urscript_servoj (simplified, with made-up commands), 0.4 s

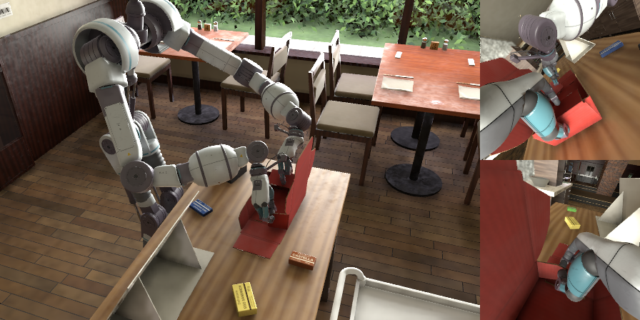R joints 39 29 -36 93 -4 -103 122, 727 -312 47, 37 0 -93, 0 -100 -1, 0, tips 24 50 132, 28 69 134, 9 56 79. L joints 65 26 -68 77 101 -47 -68, 716 -80 76, 14 -30 -94, 5 95 -29, 32, tips 21 -23 153, 21 -96 155, 9 -55 83. Torso joints 549. Base. Camera 1056 -1509 1111, -30 78 -54, 94 35 -1
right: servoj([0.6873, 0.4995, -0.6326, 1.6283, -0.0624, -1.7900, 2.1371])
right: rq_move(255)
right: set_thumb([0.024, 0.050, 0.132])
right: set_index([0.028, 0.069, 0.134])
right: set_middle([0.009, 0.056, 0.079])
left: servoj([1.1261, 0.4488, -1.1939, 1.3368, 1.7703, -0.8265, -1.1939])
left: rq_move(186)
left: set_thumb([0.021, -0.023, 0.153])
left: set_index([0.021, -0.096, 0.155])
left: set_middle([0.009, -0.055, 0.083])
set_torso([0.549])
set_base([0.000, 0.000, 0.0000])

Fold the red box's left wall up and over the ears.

right: servoj([0.6892, 0.4978, -0.6304, 1.6235, -0.0605, -1.7881, 2.1381])
right: rq_move(254)
right: set_thumb([0.028, 0.067, 0.123])
right: set_index([0.032, 0.051, 0.121])
right: set_middle([0.009, 0.055, 0.079])
left: servoj([1.1631, 0.4402, -1.2476, 1.3319, 1.7272, -0.8253, -1.1370])
left: rq_move(203)
left: set_thumb([0.022, -0.028, 0.152])
left: set_index([0.022, -0.090, 0.154])
left: set_middle([0.009, -0.055, 0.084])
